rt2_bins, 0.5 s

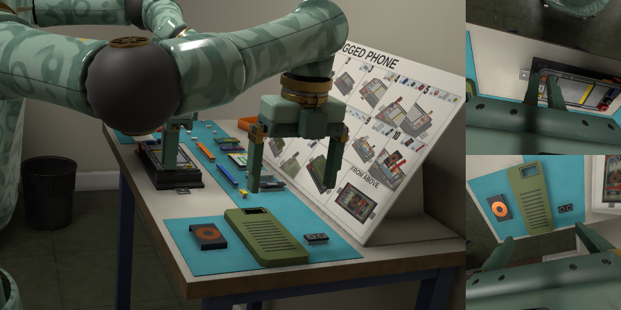R 529 -386 110, 1 0 -100, 100 1 1, 110. L 417 -120 46, 1 0 -100, -2 100 0, 15. Base. Camera 168 -1055 403, 35 88 -33, 94 -34 10

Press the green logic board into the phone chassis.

0 128 128 128 128 128 128 0 163 167 142 127 130 60 101 128 128 128
